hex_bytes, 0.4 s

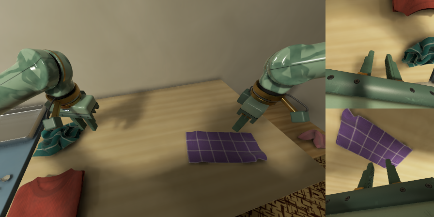R 246 338 300, -10 99 9, -72 -1 -69, 28. L -238 341 295, 1 99 12, -99 0 11, 27. Base. Head 0 42. Camera 1280, 0 67 74, 100 0 0

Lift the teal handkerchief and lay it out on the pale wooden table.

800800800800800800BEC863B4088A7A48294DAC0E800800800800800
